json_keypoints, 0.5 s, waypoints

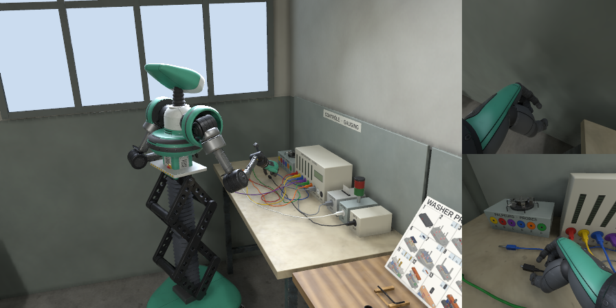R 524 -97 43, 26 52 -81, 89 -45 0, 14, tips 15 26 124, 15 67 125, 7 43 74, -10 40 66, -21 39 59. L 282 364 100, 57 15 -81, 27 -96 2, 13, tips 15 -27 125, 15 -66 125, 6 -43 74, -10 -40 66, -22 -39 60. Base. Camera -903 -1725 850, 55 78 -30, 81 -59 -5
{"right": {"points": [492.4, -159.6, 140.7, 508.4, -89.1, 43.4, 538.9, -104.4, 43.3], "thumb": [15.0, 26.0, 124.1], "index": [14.8, 67.2, 125.0], "middle": [6.6, 43.1, 73.8], "ring": [-9.8, 40.4, 65.9], "little": [-21.4, 39.4, 59.2]}, "left": {"points": [212.9, 346.9, 196.5, 286.1, 348.7, 100.0, 277.3, 380.2, 99.5], "thumb": [14.8, -27.3, 124.8], "index": [15.1, -66.5, 125.4], "middle": [6.5, -43.4, 74.0], "ring": [-10.0, -40.4, 65.7], "little": [-21.6, -39.2, 59.6]}, "base": [0.0, 0.0, 0.000]}

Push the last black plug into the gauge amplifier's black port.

{"right": {"points": [509.0, -149.7, 112.2, 521.6, -78.6, 14.8, 553.0, -92.7, 14.7], "thumb": [15.1, 26.0, 124.1], "index": [14.7, 66.8, 124.9], "middle": [6.5, 43.4, 73.2], "ring": [-9.8, 40.8, 65.4], "little": [-21.1, 39.4, 58.9]}, "left": {"points": [212.8, 346.8, 196.6, 286.0, 348.7, 100.2, 277.3, 380.0, 99.6], "thumb": [15.0, -27.3, 124.3], "index": [15.0, -66.4, 125.4], "middle": [6.4, -43.4, 74.1], "ring": [-10.0, -40.4, 65.4], "little": [-21.3, -39.2, 59.3]}, "base": [0.1, 0.1, 0.000]}
